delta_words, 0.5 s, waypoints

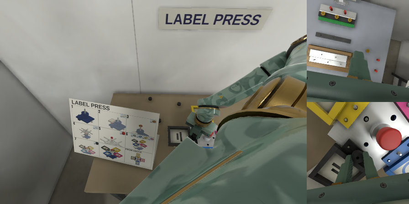R 200 608 319, -1 100 0, 81 1 -59, 23. L -570 308 -226, -43 90 2, 3 -1 100, 0. Base. Head -43 49. Camera 731, 0 76 66, 100 0 0

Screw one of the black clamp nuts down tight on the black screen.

R away 2 tipaway 0 open 13 L away 1 cw 1 open 1 B500500500 E500500
